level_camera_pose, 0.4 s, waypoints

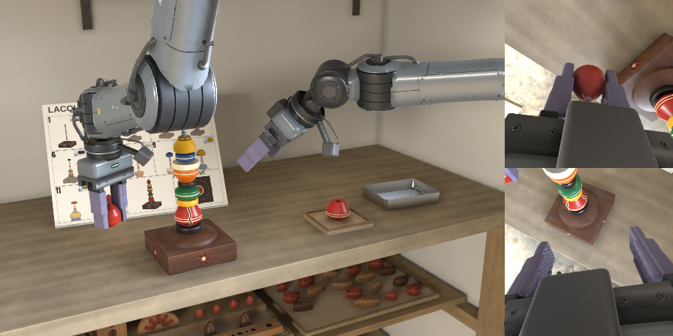R 8 336 1137, -62 71 33, 47 0 88, 94. L -275 439 1083, 0 100 0, 57 0 82, 36. Base. Camera 566, 0 30 95, 100 2 0
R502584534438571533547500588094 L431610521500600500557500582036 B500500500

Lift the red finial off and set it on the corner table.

R502597534 L431623521500600500557500582000
